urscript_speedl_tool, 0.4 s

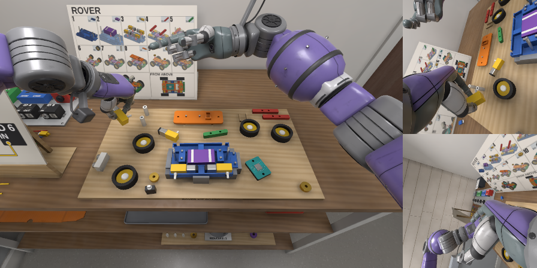R -63 163 364, -67 -20 -71, -73 35 59, 52, tips 15 1 124, 15 92 125, 7 44 75, -10 41 66. L -212 332 350, -33 93 17, -64 -8 -77, 5, tips 15 -33 124, 16 -60 126, 7 -45 63, -10 -42 56. Base. Head 0 50. Camera 1256, 0 77 64, 100 0 0

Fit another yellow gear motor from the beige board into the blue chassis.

speedl(in_tool([0.000, 0.000, 0.000, 0.00, 0.00, 0.00]), a=5) # right
rq_move(119) # right
set_thumb([0.000, 0.000, 0.000]) # right
set_index([0.000, 0.000, 0.000]) # right
set_middle([0.000, 0.000, 0.000]) # right
set_ring([0.000, 0.000, 0.000]) # right
speedl(in_tool([-0.004, -0.002, -0.068, 0.20, -0.42, 0.56]), a=5) # left
rq_move(255) # left
set_thumb([0.000, 0.000, 0.000]) # left
set_index([0.000, 0.000, 0.000]) # left
set_middle([0.000, 0.000, 0.000]) # left
set_ring([0.000, 0.000, 0.000]) # left
set_base([0.000, 0.000, 0.000])
set_head([0.00, 0.00])
